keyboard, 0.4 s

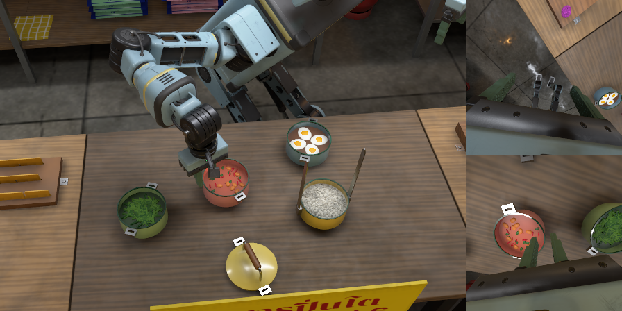R -68 1050 736, 0 100 0, -84 0 -54, 26. L 591 879 1112, 0 100 0, -68 0 -73, 110. Camera 1151, 0 79 61, 100 0 0

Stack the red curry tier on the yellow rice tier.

R> d1 f11 w2
